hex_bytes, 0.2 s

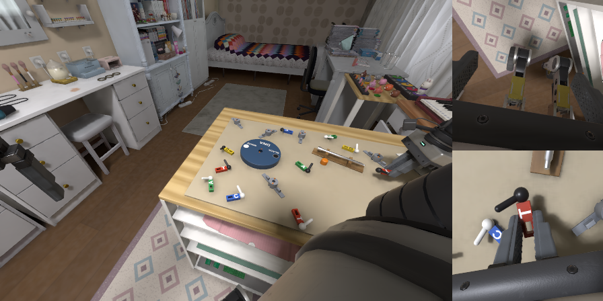R 516 389 347, -28 96 8, 27 0 96, 14. L -308 213 114, 0 100 0, 82 0 57, 110. Base. Head -34 41. Camera 442, 0 66 75, 100 0 0

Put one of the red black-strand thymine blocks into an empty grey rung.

A0D9537FC71A7FDAECEA4800800800800800800000800800800800800
